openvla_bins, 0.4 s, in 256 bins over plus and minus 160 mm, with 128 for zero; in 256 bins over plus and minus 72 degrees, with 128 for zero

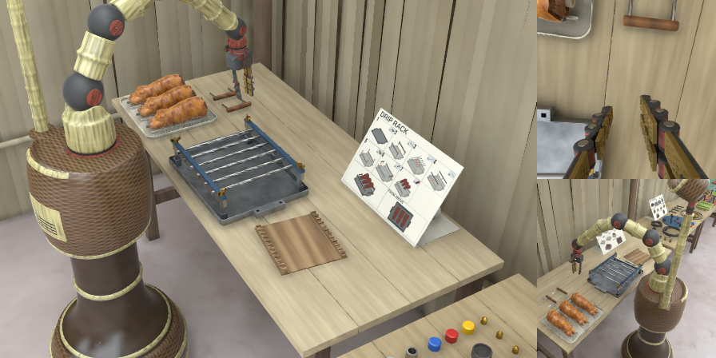R -97 -342 2703, 9 77 63, 77 -45 45, 36. Base. Camera 1462, 0 -81 -58

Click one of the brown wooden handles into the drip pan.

122 113 164 132 95 100 70 128 128 128
